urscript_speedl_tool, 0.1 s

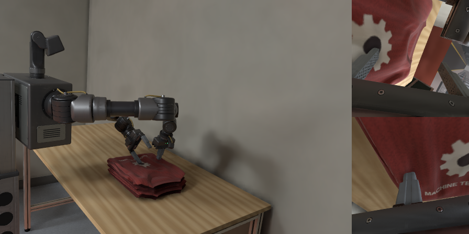R -36 563 1527, -19 95 24, -79 0 -61, 0. L -110 522 1441, 62 54 -57, 40 -84 -36, 110. Base. Camera 665, 2 22 98, 100 -10 0

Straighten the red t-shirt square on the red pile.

speedl(in_tool([0.000, 0.000, 0.000, 0.00, 0.00, 0.00]), a=5) # right
rq_move(254) # right
speedl(in_tool([0.000, 0.000, 0.000, 0.00, 0.00, 0.00]), a=5) # left
rq_move(0) # left
set_base([0.000, 0.000, 0.00])
